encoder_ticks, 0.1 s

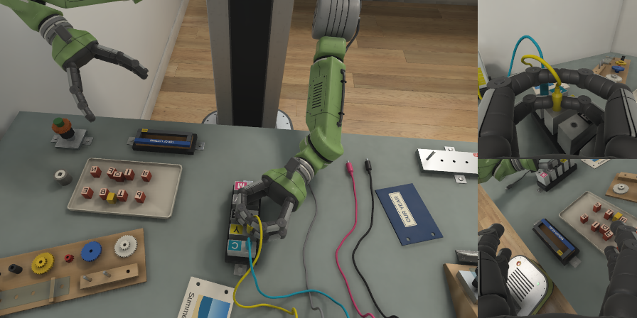R joints 64 -46 87 56 115 -147 66, 358 -332 152, 55 62 -57, 65 -74 -18, 126, tips 18 -74 147, 18 74 147, -18 74 147, -18 -74 147. L joints -13 11 15 46 130 -44 -22, 657 -73 82, 70 -71 3, -71 -70 -1, 0, tips 19 6 129, 18 -3 130, -18 -11 128, -18 11 128. Torso joints 722. Base. Camera 859 -98 625, -55 3 -84, 7 100 -1
2771,1521,3043,2690,3359,371,2798,126,18,-74,147,18,74,147,-18,74,147,-18,-74,147,1903,2172,2215,2566,3527,1545,1793,0,19,6,129,18,-3,130,-18,-11,128,-18,11,128,722,0,0,2048

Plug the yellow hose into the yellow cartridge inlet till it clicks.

2771,1520,3047,2688,3361,369,2801,126,18,-74,147,18,74,147,-18,74,147,-18,-74,147,1902,2153,2230,2582,3508,1552,1814,0,18,-14,113,18,27,101,-18,19,104,-18,-19,105,722,0,0,2048
